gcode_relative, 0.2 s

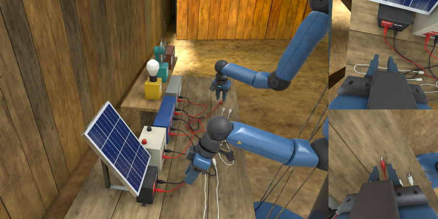R 384 -522 41, -10 -22 -97, -92 40 0, 28. L 511 224 124, 35 0 -94, 1 -100 0, 28. Base. Camera 483 859 769, 15 -84 -51, -98 -17 -1

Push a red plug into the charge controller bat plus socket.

T1 G91 G1 X0.4 Y-1.1 Z-15.5
